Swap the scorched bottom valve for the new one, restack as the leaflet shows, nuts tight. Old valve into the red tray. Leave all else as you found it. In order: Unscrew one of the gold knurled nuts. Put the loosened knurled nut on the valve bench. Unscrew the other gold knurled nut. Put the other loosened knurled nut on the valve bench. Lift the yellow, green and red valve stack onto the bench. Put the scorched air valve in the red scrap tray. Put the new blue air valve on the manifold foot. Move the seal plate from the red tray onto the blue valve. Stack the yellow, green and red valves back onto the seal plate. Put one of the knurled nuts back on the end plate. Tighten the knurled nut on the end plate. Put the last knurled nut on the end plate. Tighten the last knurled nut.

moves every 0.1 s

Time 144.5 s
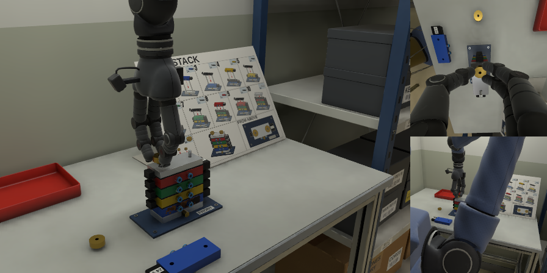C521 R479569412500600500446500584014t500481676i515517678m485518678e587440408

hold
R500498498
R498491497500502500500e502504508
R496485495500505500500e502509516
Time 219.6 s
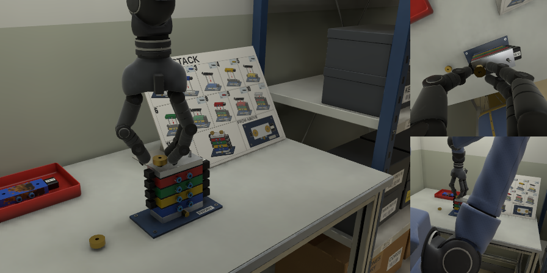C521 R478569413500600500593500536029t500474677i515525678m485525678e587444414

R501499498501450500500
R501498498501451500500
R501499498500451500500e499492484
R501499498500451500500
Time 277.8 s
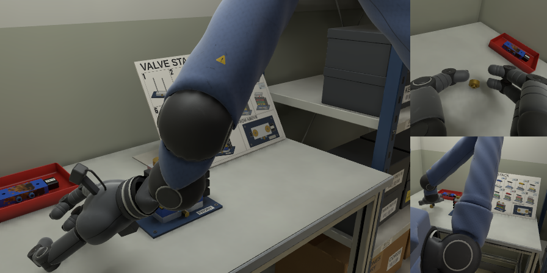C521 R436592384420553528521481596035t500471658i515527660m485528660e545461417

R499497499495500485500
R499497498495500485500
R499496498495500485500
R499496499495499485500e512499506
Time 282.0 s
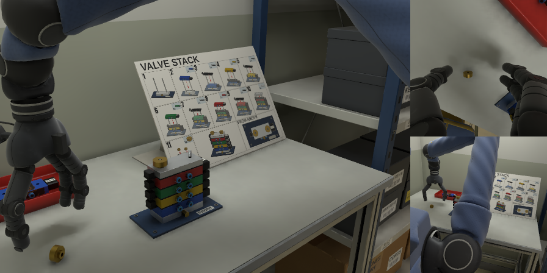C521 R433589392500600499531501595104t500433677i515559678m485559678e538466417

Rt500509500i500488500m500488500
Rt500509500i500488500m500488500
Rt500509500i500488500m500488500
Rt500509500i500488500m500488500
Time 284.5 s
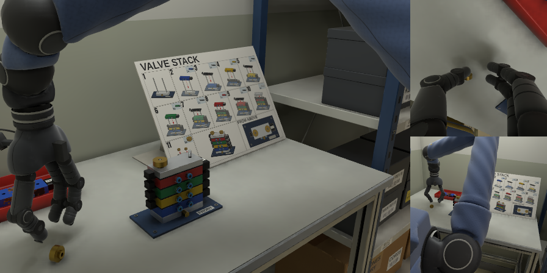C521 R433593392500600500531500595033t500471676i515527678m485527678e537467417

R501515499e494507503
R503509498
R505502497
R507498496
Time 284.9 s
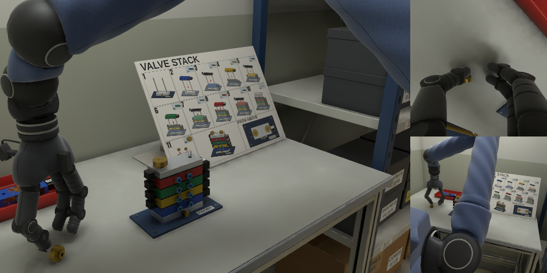C521 R435597392500600500531500595033t500471676i515527678m485527678e536468418

R507499496
R506499497
R506499497
R507498497
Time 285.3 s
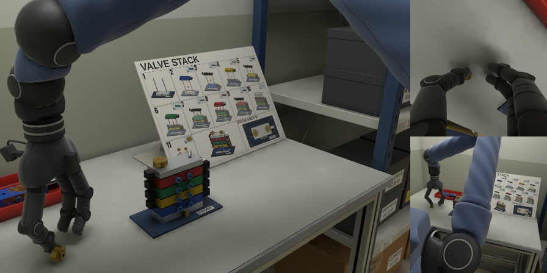C521 R437597391500600500531500595033t500471676i515527678m485527678e538468419

R507497497
R504491498
R501484497
R501484494
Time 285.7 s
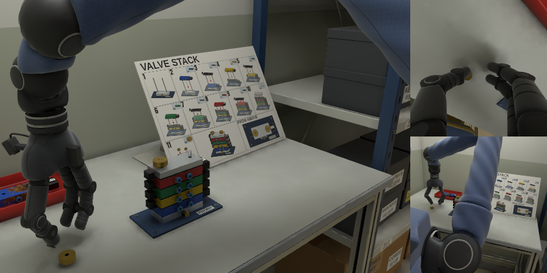C521 R439593390500600500531500595033t500471676i515527678m485527678e540466419

R502487489
R504489485
R505489482
R506490482
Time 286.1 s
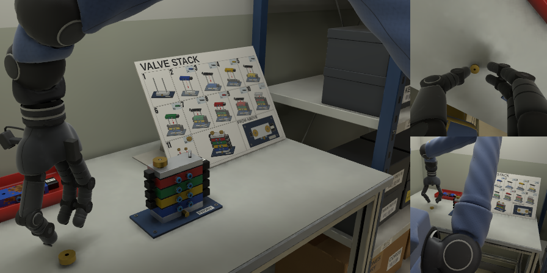C521 R440588384500600500531500595033t500471676i515527678m485527678e542463417

R505492485
R503495491
hold
hold
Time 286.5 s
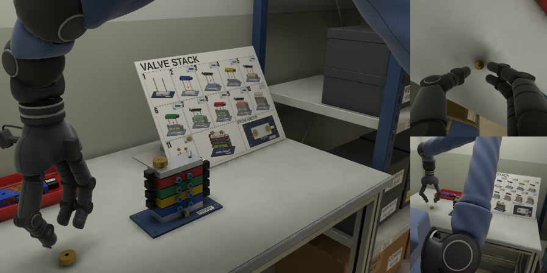C521 R442587381500600500531500595033t500471676i515527678m485527678e542462416

hold
hold
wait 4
R501508498t500501500i500499500m500499500
R502517498t500504499i500497499m500497499
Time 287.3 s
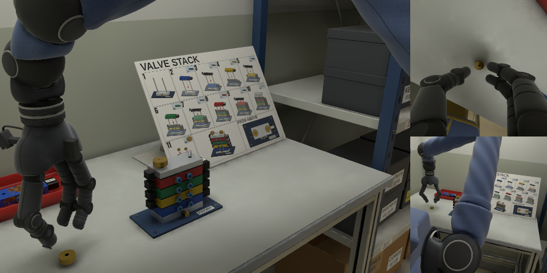C521 R442588381500600500531500595033t500472676i515527678m485527678e542463416

R501523498t500501500i500499500m500499500e490510506
R501524498t500503500i500497500m500498500
R501519498t500499501i500501501m500501501
R500512499
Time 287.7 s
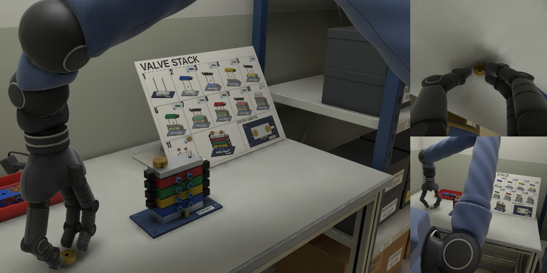C521 R442598381500600500531500595029t500474676i515525678m485525678e538467419

R500504499
hold
hold
Rt500504500i500495500m500495500
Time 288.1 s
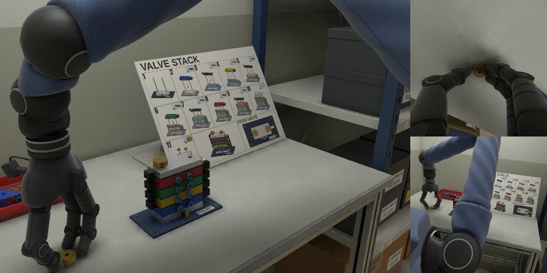C521 R442600381500600500531500595031t500473677i515526678m485526678e538467419

Rt500505500
Rt500505500i500494500m500495500
Rt500505500i500494500m500495500
Rt500505500i500494500m500495500
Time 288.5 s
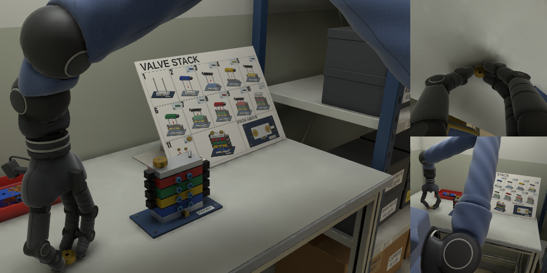C521 R442600381500600500531500595018t500479677i515519678m485520678e538467419

Rt500502500i500494500m500494500
Rt500503499i500497499m500497499
Rt500509496i500494497m500494497
R500500498t500515494i500491496m500491496
Rt500516494i500490496m500490496
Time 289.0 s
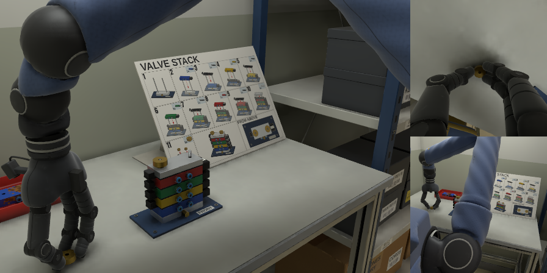C521 R442600381500600500531500595015t500480676i515517678m485518678e538468419

Ri500489496m500489496
hold
R500497499
R500491499
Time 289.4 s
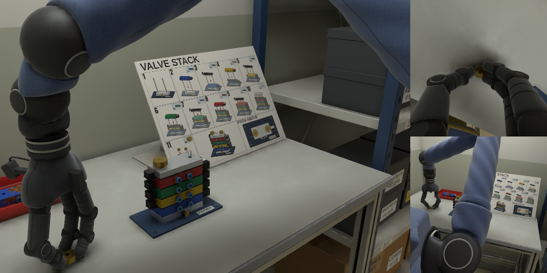C521 R442599381500600500531500595014t500481676i515517678m485518678e538467419

R501482499500499500500
R503470500500497500500
R505460502500495500500
R510454507500493500500e525477489
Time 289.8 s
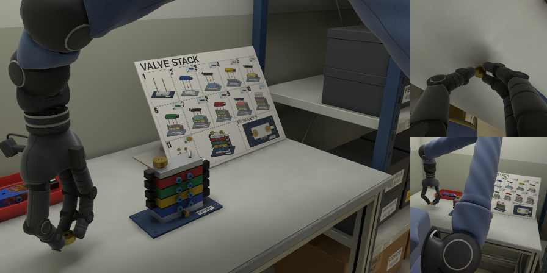C521 R443588382500600500527500596014t500481676i515517678m485518678e543462417

R516453512500491499500
R522456517500489499500
R527462521500489500500
R533469525501490500500
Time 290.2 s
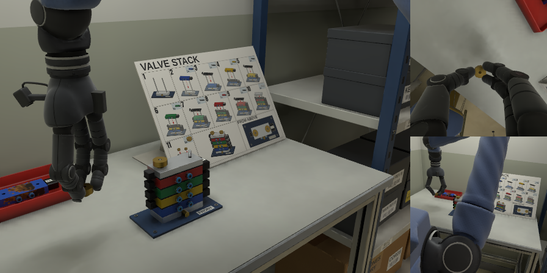C521 R452570389499600499512501599014t500481676i515517678m485518678e560452415

R536475528501490499500e539493512
R538481529500489499500e538501520
R539487531500489499500e538508528
R540491532501490499500e537511528
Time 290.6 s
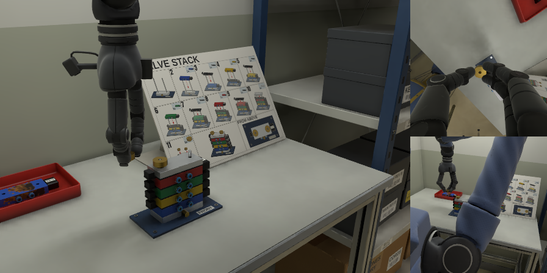C521 R468562402499600499496501600014t500481676i515517678m485518678e578451423

R540494532501490499500
R540498531501490499500
R540501530501490499500e537510519
R537504528501491499500e532518525
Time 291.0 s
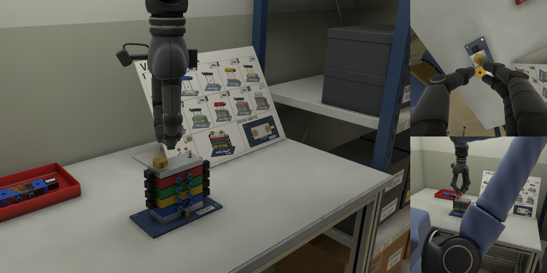C521 R486561416499600500481500598014t500481676i515517678m485518678e596455432

R533506526500493499500
R524506519
R514504510501499499500
R506502503
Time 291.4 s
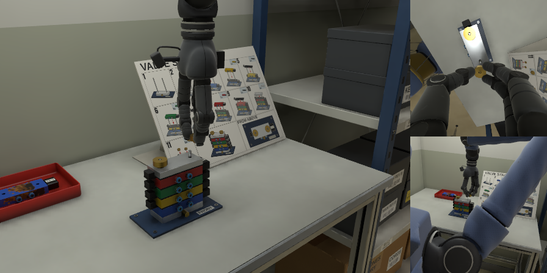C521 R496563424499600499475501597014t500481676i515517678m485518678e607460439

hold
hold
hold
hold
hold
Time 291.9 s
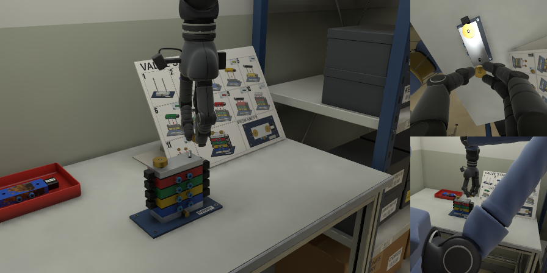C521 R497564425500600500475500597014t500481676i515517678m485518678e607460438

hold
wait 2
R495500497
R490502495
R489504495
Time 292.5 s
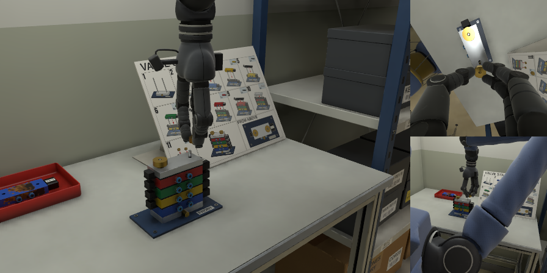C521 R495565424500600500475500597014t500481676i515517678m485518678e604460438

R492506496
R496506498
R499505499
R500503499
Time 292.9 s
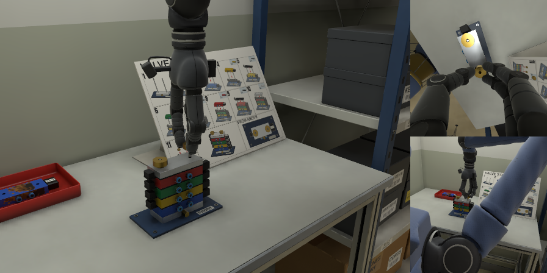C521 R492567424500600500475500597014t500481676i515517678m485518678e601461439

R500502498
R500501498
hold
hold
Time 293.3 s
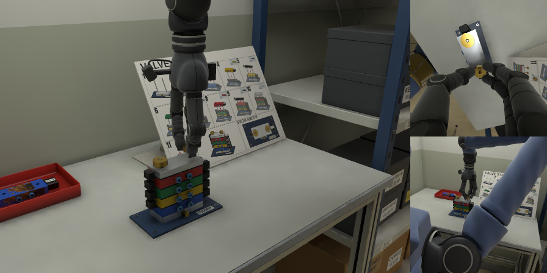C521 R492569423500600500475500597014t500481676i515517678m485518678e601462440

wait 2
R500500498t500516493i500486494m500487495
R500502498t500519492i500484494m500484494
R500504499t500520491i500484493
R501503499
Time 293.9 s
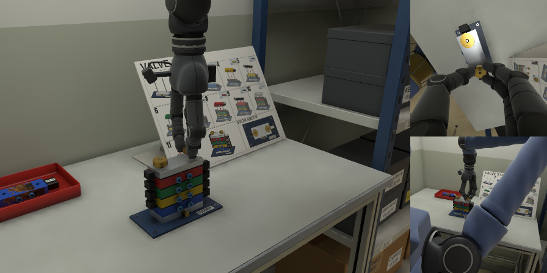C521 R492570423500600500475500597014t500481676i515517678m485518678e601462440

R500501499500501500500
R500501499500505500500
R500501499500513500500e499502502
R500501499500523500500
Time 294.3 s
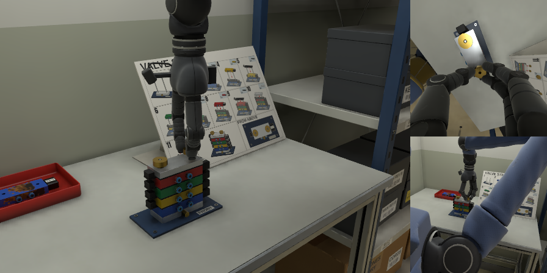C521 R492570423500600500484500599013t500481676i515516677m485518678e601463441

R499501499500535500500
R499501499500543500500
R499501499499548500500e497509509
R498501499499550500500
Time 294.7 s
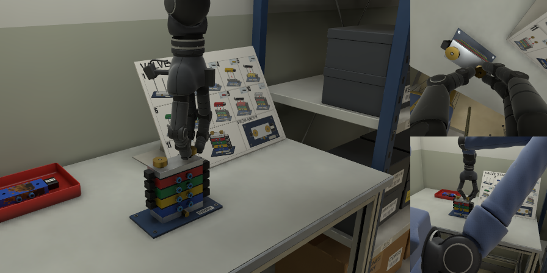C521 R492570424500600500541500591013t500481676i515516677m485518678e600465443

R499501499500551500500
R499501500500551500500e497510508
R499500500500551500500
R499500500500551500500
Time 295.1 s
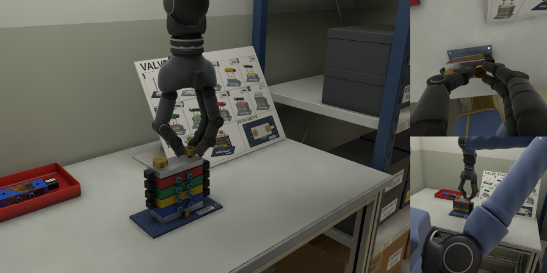C521 R492570424500600500592500538013t500482676i515517677m485518678e599468446

R499501500500551500500e498510509
R499501500500551500500
R500500500500550500500e500509508
R500501500500549500500
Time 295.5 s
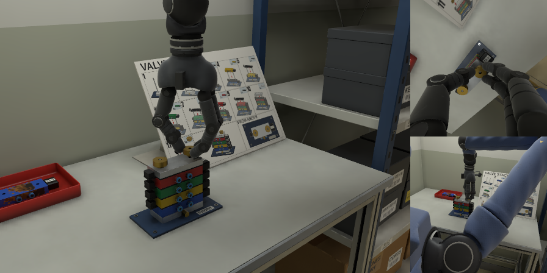C521 R492570425500600500594500466013t500482676i515517677m485518678e598472449

R500501500500548500500e500509507
R500500500500548500500
R500500500500548500500e504497498
R500501500500547500500e505493495
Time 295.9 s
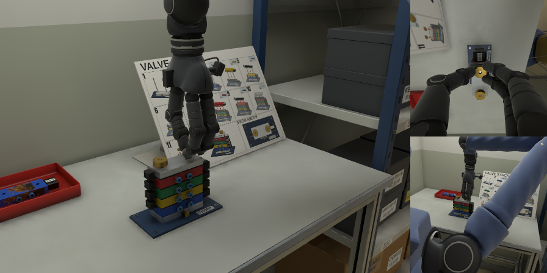C521 R492570425500600499549499413013t500482676i515517677m485518678e598473450

R501500499501547500500
R501500499500548500500e501507507
R501501499500548501500
R501500499500547500500e501508507
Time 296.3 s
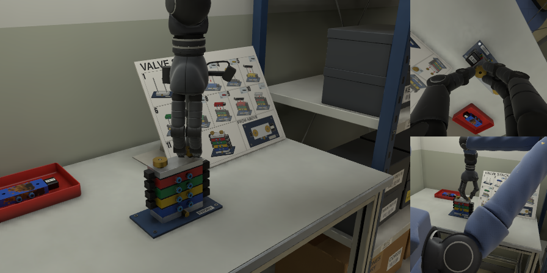C521 R493570425500600500482500402013t500482676i515517677m485518678e599473451

R500500499500546500500e502496496
R500501498500546500500m500483493e503493494
R500500498500547500500
R500500498500547500500e499506505
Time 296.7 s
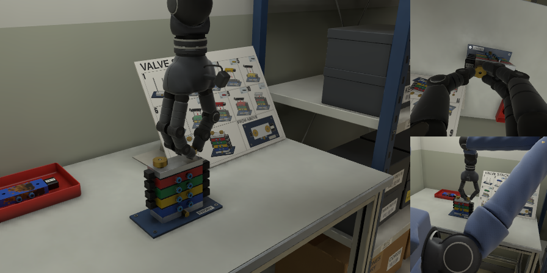C521 R493570425500600500424500435013t500482676i515517677m485518678e600472450

R500500498500548500500
R500500498500547500500e499507506
R500500498500547500500e501498498
R500500498500547500500e502493494
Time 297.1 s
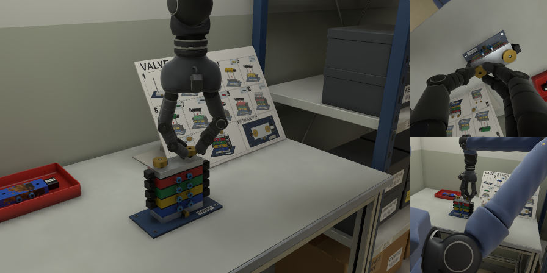C521 R493570424500600500400500499013t500482676i515517677m485518677e599473450

R499500498500548500500e501498499
R499500498500543500500e500498498
R499500498500535500500e502493493
R500500498500523500500
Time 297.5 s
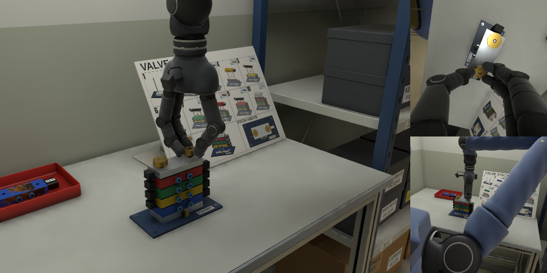C521 R493570424500600500418500557013t500482676i515517677m485518677e600470447

R500500499500510500500
R500500499500503500500
hold
Rt500519492i500485495m500485494
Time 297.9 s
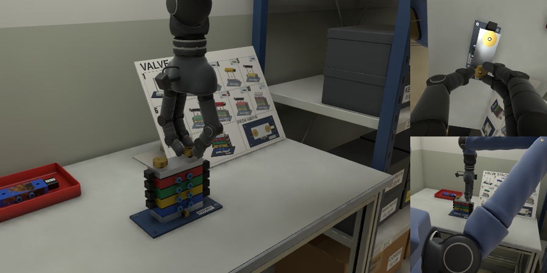C521 R493570424500600500424500565013t500481676i515517677m485518677e600470447

Rt500509497i500493498m500493498
R500500500t500499500i500500501m500500501
R500500500500497500500t500498500i500501500m500501500
R500498499500495500500t500498500i500503500m500503500e501498499
R500497499500487500500t500497499i500504499m500504499e502496497
